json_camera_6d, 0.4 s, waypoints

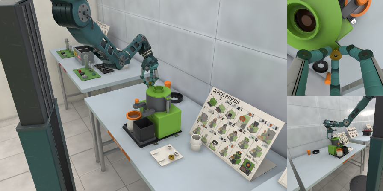R 40 -77 1425, 3 88 47, -75 -29 60, 19, tips 0 -16 152, 16 9 152, -16 9 151. Base. Camera 860, -2 -89 -46
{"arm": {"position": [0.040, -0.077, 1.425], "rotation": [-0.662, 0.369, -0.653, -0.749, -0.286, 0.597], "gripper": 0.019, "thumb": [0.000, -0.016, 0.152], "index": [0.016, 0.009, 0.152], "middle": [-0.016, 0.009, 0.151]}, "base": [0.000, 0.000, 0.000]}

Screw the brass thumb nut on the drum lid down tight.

{"arm": {"position": [0.039, -0.078, 1.426], "rotation": [-0.669, 0.367, -0.646, -0.743, -0.293, 0.602], "gripper": 0.024, "thumb": [0.000, -0.019, 0.151], "index": [0.018, 0.011, 0.152], "middle": [-0.019, 0.011, 0.152]}, "base": [0.000, 0.000, 0.000]}
